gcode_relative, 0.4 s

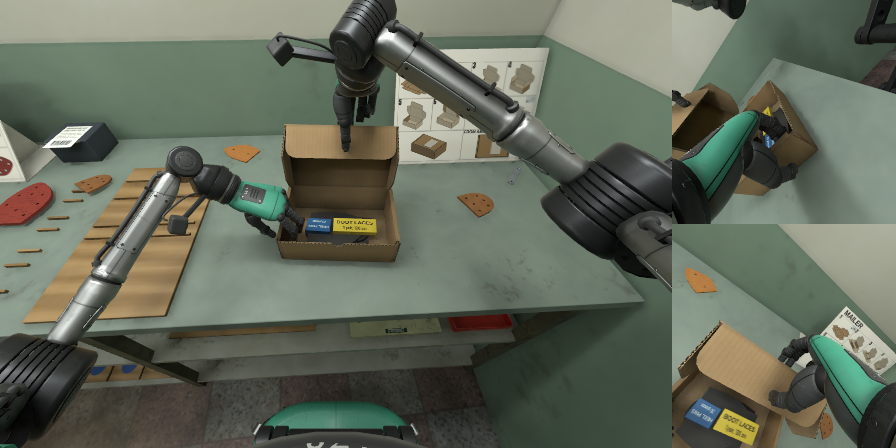R 588 -19 216, 0 -1 -100, 100 -3 0, 45, tips 15 17 125, 24 77 125, 6 77 125, -10 40 66, -21 39 59. L 471 116 51, 12 -19 -97, 14 98 -17, 34, tips 15 -22 124, 24 -71 125, 6 -71 125, -10 -40 66, -21 -39 60. Base. Head 0 43. Camera 129 0 487, 65 0 -76, 0 -100 0

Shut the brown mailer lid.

T2 G91 G1 X0.6 Y6.5 Z74.6 A-1.4 B0.4 C7.6 S34.4
